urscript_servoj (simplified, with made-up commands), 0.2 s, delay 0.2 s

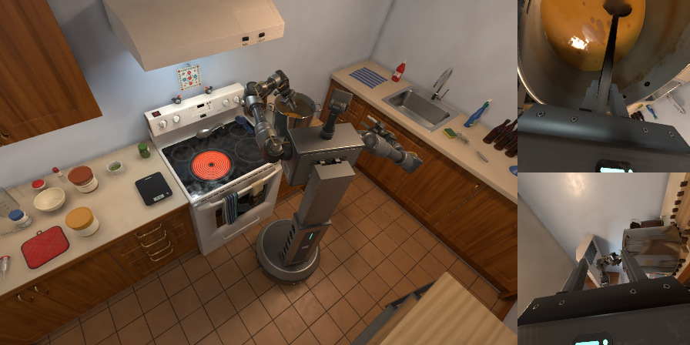R joints -38 61 21 94 15 59 -21, 418 -532 1174, 70 64 32, 29 16 -95, 60. L joints 105 10 -97 77 -58 26 23, 584 -42 1205, -3 -51 -86, 58 -71 40, 20. Torso joints 867. Base. Camera -791 603 2302, 60 -20 -78, -22 -97 7
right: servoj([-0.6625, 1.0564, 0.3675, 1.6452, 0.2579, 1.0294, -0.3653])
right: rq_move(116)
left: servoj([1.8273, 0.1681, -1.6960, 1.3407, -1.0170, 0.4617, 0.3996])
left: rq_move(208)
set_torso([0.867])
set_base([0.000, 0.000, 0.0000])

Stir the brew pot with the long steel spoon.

right: servoj([-0.6657, 1.0561, 0.3700, 1.6475, 0.2585, 1.0288, -0.3655])
left: servoj([1.8282, 0.1724, -1.6948, 1.3470, -1.0181, 0.4560, 0.4030])
left: rq_move(255)
set_base([0.000, 0.000, 0.0004])
